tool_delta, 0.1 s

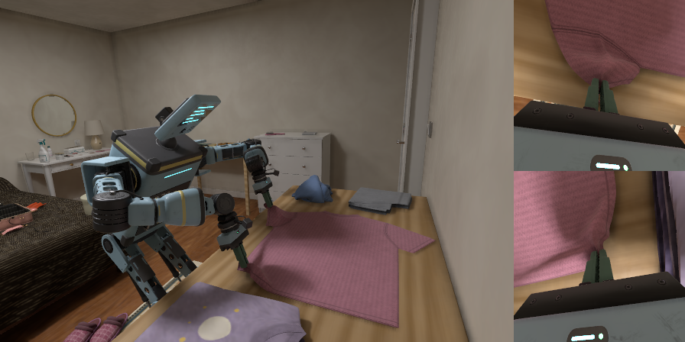R -64 507 829, 31 94 -14, -42 0 -91, 3. L 42 476 1281, 31 94 -14, -42 1 -91, 6. Base. Camera 1333, -1 24 97, 100 4 0

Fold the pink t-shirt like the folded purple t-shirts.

R515500491500495500497 L532500481500494500502 B500500500
